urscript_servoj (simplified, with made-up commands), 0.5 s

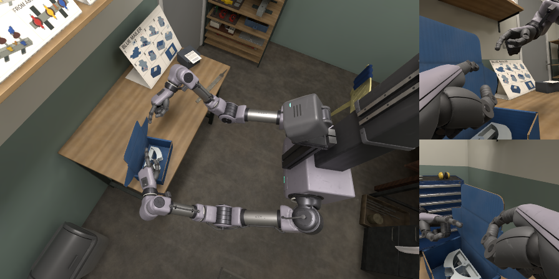R joints 63 8 74 58 -98 2, 674 -152 1059, -15 58 -80, 84 50 21, 0, tips 33 78 94, 26 110 121, 5 40 64, -11 38 59, -27 36 54. L joints 51 2 67 76 -82 -27, 668 43 950, -13 -77 -63, -61 56 -56, 0, tips 33 -78 95, 30 -143 97, 5 -40 64, -11 -37 59, -27 -37 54. Torso joints 316. Base. Camera 478 337 1940, -4 -43 -90, -99 -12 10
right: servoj([1.1018, 0.1417, 1.2952, 1.0156, -1.7163, 0.0372])
right: rq_move(255)
right: set_thumb([0.033, 0.078, 0.094])
right: set_index([0.026, 0.110, 0.121])
right: set_middle([0.005, 0.040, 0.064])
right: set_ring([-0.011, 0.038, 0.059])
right: set_little([-0.027, 0.036, 0.054])
left: servoj([0.8854, 0.0317, 1.1671, 1.3241, -1.4251, -0.4759])
left: rq_move(255)
left: set_thumb([0.033, -0.078, 0.095])
left: set_index([0.030, -0.143, 0.097])
left: set_middle([0.005, -0.040, 0.064])
left: set_ring([-0.011, -0.037, 0.059])
left: set_little([-0.027, -0.037, 0.054])
set_torso([0.316])
set_base([0.000, 0.000, 0.0000])

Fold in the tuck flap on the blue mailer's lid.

right: servoj([1.1425, 0.1529, 1.2146, 1.0211, -1.5822, 0.3382])
right: set_thumb([0.032, 0.078, 0.095])
right: set_index([0.027, 0.110, 0.121])
right: set_little([-0.027, 0.037, 0.054])
left: servoj([0.7189, -0.0338, 1.3127, 1.3787, -1.1932, -0.2316])
left: set_index([0.031, -0.143, 0.097])
